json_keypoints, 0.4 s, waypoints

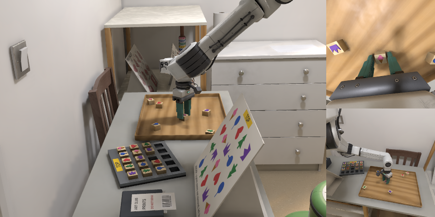R 652 -204 31, 0 -1 -100, 59 81 0, 40. Base. Camera 611 1366 660, 8 -93 -36, -100 -7 -3
{"arm": {"points": [651.3, -203.0, 150.6, 634.1, -227.9, 30.7, 669.4, -179.6, 30.5]}, "base": [0.0, 0.0, 0.000]}

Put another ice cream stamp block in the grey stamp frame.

{"arm": {"points": [651.4, -202.9, 150.4, 646.0, -211.6, 30.4, 657.8, -195.5, 30.4]}, "base": [-0.1, 0.0, 0.000]}
